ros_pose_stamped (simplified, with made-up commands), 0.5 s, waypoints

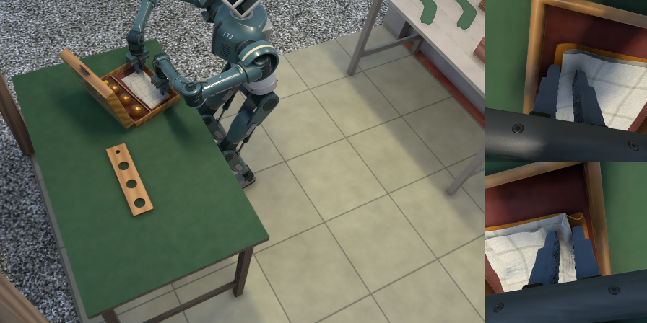R 442 -257 32, 0 0 -100, -95 -30 0, 16. L 382 -73 35, 0 -1 -100, 96 29 0, 16. Base. Camera 869 1424 1748, -31 -47 -83, -89 46 8
right_pose: {position: {x: 0.4418, y: -0.2572, z: 0.0321}, orientation: {x: 0.806, y: -0.591, z: -0.002, w: 0.001}}
right_gripper: {position: 0.0158}
left_pose: {position: {x: 0.3822, y: -0.0728, z: 0.0347}, orientation: {x: 0.595, y: 0.804, z: -0.003, w: 0.001}}
left_gripper: {position: 0.0162}
base: {forward: 0.0000, left: 0.0000, turn_left: 0.000}

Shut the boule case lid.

right_pose: {position: {x: 0.4460, y: -0.2549, z: 0.1112}, orientation: {x: 0.814, y: -0.580, z: 0.003, w: 0.000}}
left_pose: {position: {x: 0.3812, y: -0.0640, z: 0.1137}, orientation: {x: 0.595, y: 0.804, z: -0.001, w: 0.000}}
base: {forward: 0.0001, left: 0.0002, turn_left: 0.000}
